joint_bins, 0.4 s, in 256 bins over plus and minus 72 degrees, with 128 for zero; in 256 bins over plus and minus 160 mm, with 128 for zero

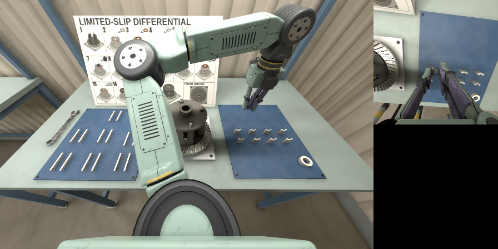R joints -26 115 73 104 62 99 -90, 602 -240 139, 1 0 -100, 10 -100 0, 16. Torso joints 590. Base. Head 0 50. Camera 233 0 459, 64 0 -77, 0 -100 0

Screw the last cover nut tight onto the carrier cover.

96 131 106 145 113 135 75 21 128 128 128 128 128 128
